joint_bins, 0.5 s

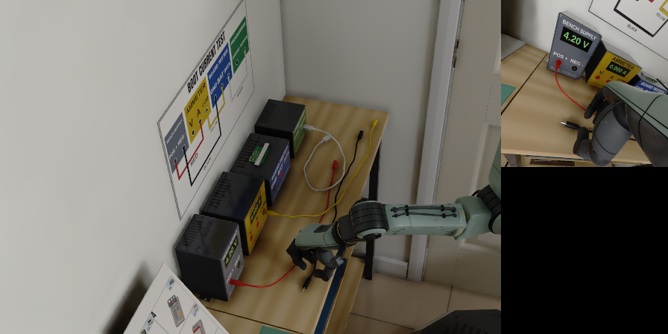R joints -47 -3 114 -26 -84 55, 445 288 27, 2 14 -99, 99 -15 0, 10, tips 22 36 129, 23 77 131, 8 52 89, -13 48 79. Torso joints 675. Base. Camera -58 1184 1389, 42 -58 -70, -85 -51 -8

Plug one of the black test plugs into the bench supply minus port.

126 129 112 127 142 136 22 128 128 128 128 128 128 128 128 128 128 128 128 128 128 128 128
